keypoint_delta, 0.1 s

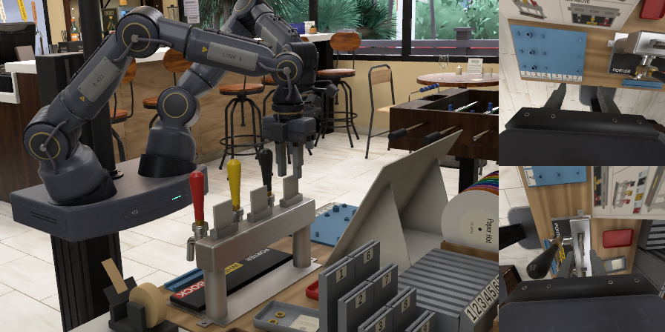R 73 347 1261, 0 100 0, 77 0 -63, 30. L 116 339 1462, 0 100 0, -64 0 -77, 60. Base. Camera 579, -1 25 97, 100 4 0

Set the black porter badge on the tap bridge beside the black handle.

R500464500483499512514500487 L500500500
